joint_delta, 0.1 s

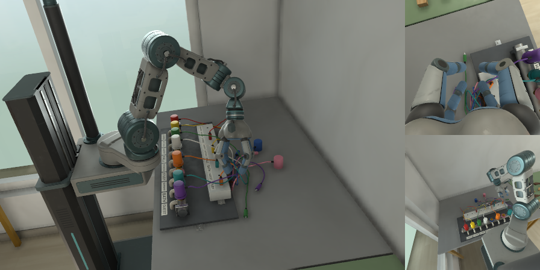R joints 51 -67 19 117 44 54 -133, 458 -208 129, -14 -48 -87, -46 81 -37, 46, tips 0 -32 157, 32 0 158, 0 32 158, -32 0 157. Torso joints 581. Base. Camera 291 -1046 782, 7 85 -52, 98 -14 -10

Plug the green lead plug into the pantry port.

R545499596458481429471499t500500500i500500500m500500500r501500500 B500500500
